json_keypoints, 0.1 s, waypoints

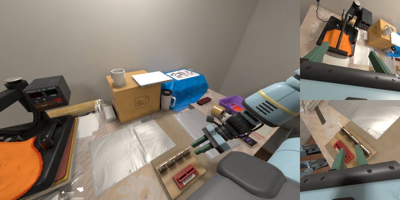R 317 -355 127, 25 69 -68, 85 -49 -19, 28. L 367 399 580, 75 -17 -64, -2 -97 23, 110. Base. Head -29 34. Camera 190 -42 574, 73 -40 -56, -48 -88 0
{"right": {"points": [287.5, -437.1, 209.3, 296.6, -342.7, 131.9, 337.6, -366.5, 122.8]}, "left": {"points": [277.7, 419.4, 657.4, 365.8, 335.6, 595.7, 368.8, 461.9, 565.1]}, "base": [0.0, 0.0, 0.000], "head": [-0.498, 0.591]}

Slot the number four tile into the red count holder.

{"right": {"points": [312.0, -413.9, 208.1, 307.3, -328.1, 120.9, 352.7, -343.9, 116.3]}, "left": {"points": [278.1, 419.2, 656.3, 366.3, 335.3, 594.7, 369.3, 461.6, 564.1]}, "base": [0.2, 0.4, 0.000], "head": [-0.489, 0.592]}
